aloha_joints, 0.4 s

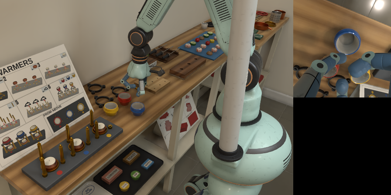R joints -10 16 130 -2 26 -67, 343 64 94, 0 0 -100, 19 98 0, 9, tips 0 0 147, 16 9 108, -16 9 108. Torso joints 284. Base. Camera -229 873 737, 45 -70 -55, -81 -58 6
[-0.174, 0.288, 2.271, -0.039, 0.460, -1.177, 0.06, 0.000, 0.000, 0.147, 0.016, 0.009, 0.108, -0.016, 0.009, 0.108, 0.284, 0.000, 0.000, 0.000]

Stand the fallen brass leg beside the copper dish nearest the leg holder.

[-0.085, 0.327, 2.189, -0.006, 0.501, -1.009, 0.07, 0.000, 0.000, 0.147, 0.017, 0.009, 0.108, -0.016, 0.009, 0.108, 0.284, 0.000, 0.000, 0.000]
